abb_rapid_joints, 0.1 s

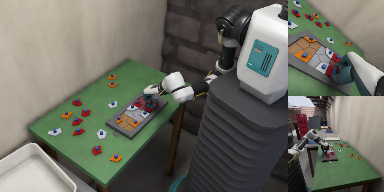R joints -23 7 126 -32 -94 72, 241 -357 907, -3 -3 -100, 27 -96 2, 2, tips 15 34 124, 16 57 126, 6 44 69, -10 41 61, -21 40 56. Torso joints 448. Base. Camera 825 344 1726, -47 -61 -64, -81 59 3
MoveAbsJ [-23.4,7.0,126.0,-31.5,-94.1,72.0], vmax, fine, tool0;
g_MoveTo 2.0;
Set_thumb [14.8,33.6,124.5];
Set_index [15.9,57.0,125.5];
Set_middle [6.5,44.2,69.0];
Set_ring [-10.1,40.9,61.4];
Set_little [-21.4,39.7,55.7];
Set_torso [448.4];
Set_base [0.0,0.0,0.0];

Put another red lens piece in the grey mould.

MoveAbsJ [-23.6,7.9,126.0,-30.4,-94.3,73.2], vmax, fine, tool0;
g_MoveTo 0.2;
Set_thumb [16.0,41.4,122.4];
Set_index [16.9,49.0,123.5];
Set_middle [6.5,44.2,66.0];
Set_ring [-10.1,41.9,58.4];
Set_little [-21.4,40.7,54.2];
Set_base [-0.1,0.0,0.0];
